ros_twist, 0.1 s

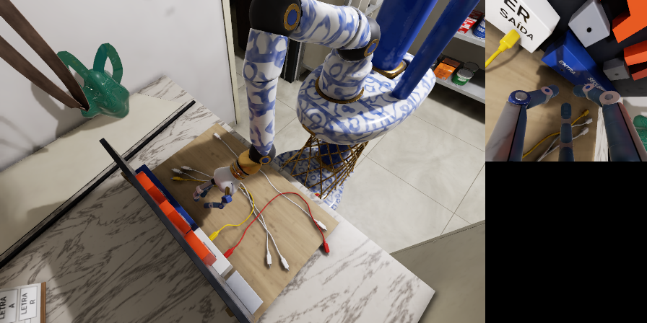R 640 -6 91, 79 -22 -58, 2 -92 38, 28, tips 0 -22 146, 18 11 146, -19 11 146. Base. Camera 678 315 772, -28 -44 -85, -79 61 -6

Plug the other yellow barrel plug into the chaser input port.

twist: {linear: {x: -0.002, y: -0.192, z: 0.000}, angular: {x: -0.01, y: 0.06, z: -0.65}}
gripper: {position: 0.028}
thumb: {thumb_x: 0.000, thumb_y: 0.000, thumb_z: 0.000}
index: {index_x: 0.000, index_y: 0.000, index_z: 0.000}
middle: {middle_x: 0.000, middle_y: 0.000, middle_z: 0.000}
cmd_vel: {linear: {x: 0.000, y: 0.000}, angular: {z: 0.00}}
